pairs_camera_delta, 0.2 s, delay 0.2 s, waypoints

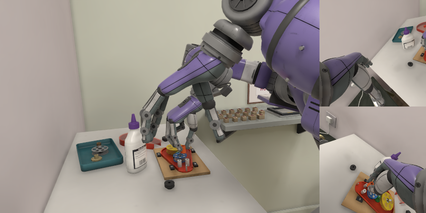R 64 109 753, 6 97 23, -99 9 -13, 6, tips 15 35 124, 24 56 126, 7 55 125, -10 43 56. L 42 45 458, 5 97 23, 98 0 -21, 96, tips 15 12 123, 21 -106 124, 4 -106 125, -13 -107 122. Base. Camera 1261, -5 -97 -23

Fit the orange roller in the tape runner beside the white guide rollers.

R: position x=+6 y=+20 z=-29 rotation rx=-0.4 ry=-1.3 rz=+0.0 grip=-6 thumb thumb_x=+1 thumb_y=+10 thumb_z=-3 index index_x=-1 index_y=-6 index_z=-2 middle middle_x=+0 middle_y=-5 middle_z=-2 ring ring_x=+0 ring_y=-1 ring_z=+2 | L: position x=+0 y=-1 z=+1 rotation rx=+0.1 ry=-0.4 rz=+0.1 | base forward=+0 left=+1 turn_left=+0.0
